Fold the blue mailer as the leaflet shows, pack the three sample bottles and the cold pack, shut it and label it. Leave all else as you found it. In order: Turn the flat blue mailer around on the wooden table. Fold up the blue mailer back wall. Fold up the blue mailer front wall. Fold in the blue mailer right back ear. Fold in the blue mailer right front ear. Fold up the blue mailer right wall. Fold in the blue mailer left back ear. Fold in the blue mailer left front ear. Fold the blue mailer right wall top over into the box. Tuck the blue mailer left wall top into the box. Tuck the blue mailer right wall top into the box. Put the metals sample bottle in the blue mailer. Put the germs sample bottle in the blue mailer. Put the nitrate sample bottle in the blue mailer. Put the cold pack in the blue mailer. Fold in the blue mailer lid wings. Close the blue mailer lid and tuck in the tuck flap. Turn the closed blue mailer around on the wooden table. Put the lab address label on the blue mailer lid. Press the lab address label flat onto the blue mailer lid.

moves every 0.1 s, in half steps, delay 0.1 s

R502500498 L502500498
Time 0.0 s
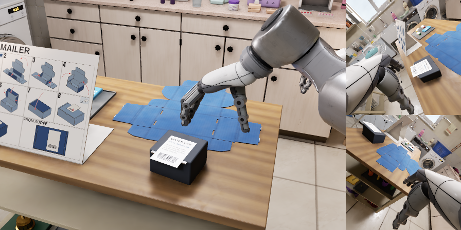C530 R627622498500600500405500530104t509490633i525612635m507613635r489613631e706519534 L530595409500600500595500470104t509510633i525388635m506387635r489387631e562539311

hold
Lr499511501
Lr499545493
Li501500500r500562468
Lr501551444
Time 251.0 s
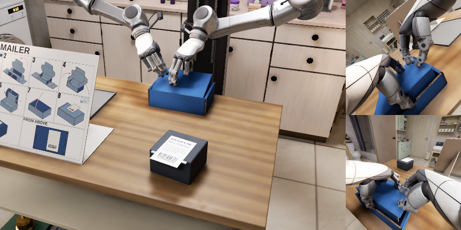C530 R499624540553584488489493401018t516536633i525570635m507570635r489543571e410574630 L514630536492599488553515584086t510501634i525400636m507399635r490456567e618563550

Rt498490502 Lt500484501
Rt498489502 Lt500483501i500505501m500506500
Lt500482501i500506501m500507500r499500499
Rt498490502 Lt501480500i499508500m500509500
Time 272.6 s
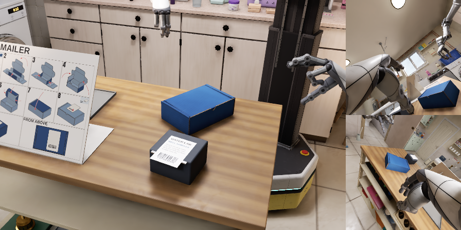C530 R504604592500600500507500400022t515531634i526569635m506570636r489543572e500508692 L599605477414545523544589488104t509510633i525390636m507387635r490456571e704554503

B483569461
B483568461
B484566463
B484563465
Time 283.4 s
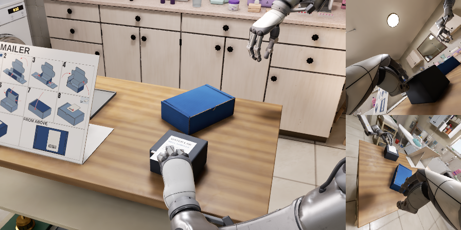C530 R582604528500600500411500454022t515531634i526569635m506570636r489543572e671508575 L507632417479546586511589456007t517461634i526437635m507439636r489456572e578577338

Lt501497500i500504500m500500499
Lt501497500i500505500m500499499
Lt501497501i499500500
Lt501496500
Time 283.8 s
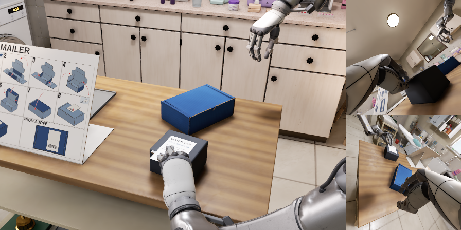C530 R582604528500600500411500454022t515531634i526569635m506570636r489543572e671508575 L507632417479546586511589456003t517458635i526439636m507439635r489456572e578577338

Lt500494498i498506498m500503499r500500499
Lt502482492i498514496m499509496r500500497
Lt503471485i496520492m499515493
Lt504468483i495521491m499515492r500500497
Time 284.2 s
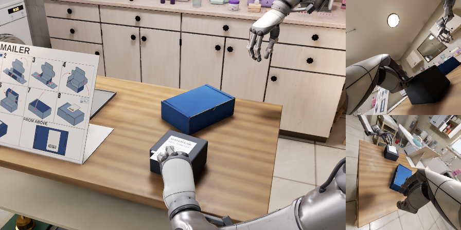C530 R582604528500600500411500454022t515531634i526569635m506570636r489543572e671508575 L507632417479545587511589456000t518455634i526440636m507440634r489456569e578577338

Lt503469483r500500497
L501494496t503470484r500500497
L498474490t503471484r500500497
L495456485t502472485r500499497
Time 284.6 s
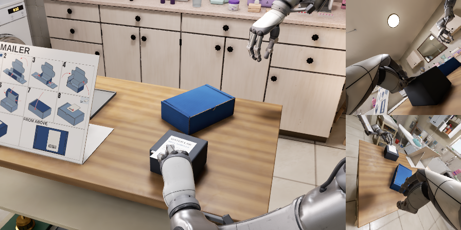C530 R582604529500600500411500454022t515531634i526569635m506570636r489543572e671508575 L507629417479545587511589456000t518452633i526441636m507442634r489456565e578575336

L494448481t502472485r500499497
L498448488t502473486r500499497
L499448494t502473486e493460467
L501448496t502473486r500499498e494460469
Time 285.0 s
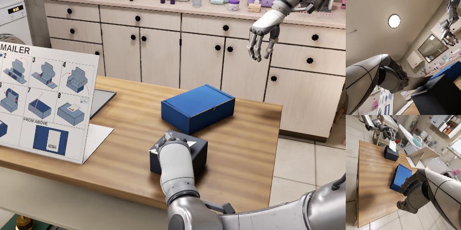C530 R582604528500600500411500454022t515531634i526569635m506570636r489543572e671508575 L505618414478546586511589456000t518452632i526441636m507442634r489455562e577566327

L502446498t501473486e496464472
L502446498t501473486r500499499e499466474
L502448498t501473486e499468476
L502460498t501473486e499476484
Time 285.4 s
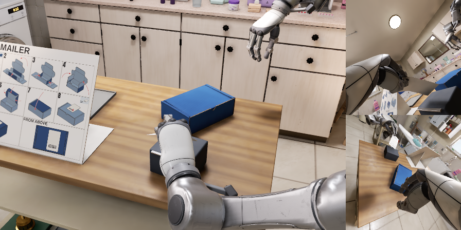C530 R582604528500600500411500454022t515531634i526569635m506570636r489543572e671508575 L505606414478546586511589456000t518452632i526441636m507442634r489454560e576558320

L502482500t501473486e499490494
Lt501473486e498498500
Lt501473486
Lt501474486
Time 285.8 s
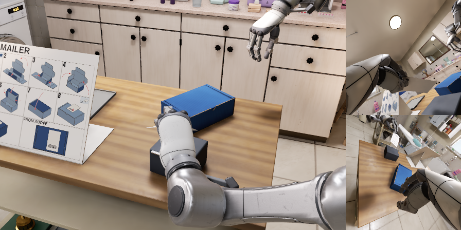C530 R582604528500600500411500454022t515531634i526569635m506570636r489543572e671508575 L505603414479546586511589456000t518452632i526441636m507442634r489454560e576557319

R485506505500494500500t500499500i500501501m500501500 L513500522502490502500t500474486
R450516514500484500500 L532502565502472502500t500474486
R436518517500482500500i500501500 L539502582500466500500t500473486
R446512513500486500500 L534500566498472500500t500473486e544564495
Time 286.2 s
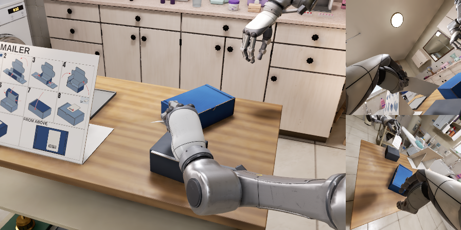C530 R573607531500600500416500447024t515531634i526570636m506571636r489543572e659504571 L510604425465545582518589459000t518452632i526442636m507442634r489454560e582565316

R460512506500488500500 L529500553498476502500t500474486e544568505
R460508512502490502500e390428431 L528500547500478502500t500474486
R457504519502490502500e408456439 L526502548500478500500t500474486
R459506517502488500500e442496465 L525502550500478500500t500474486e562594542
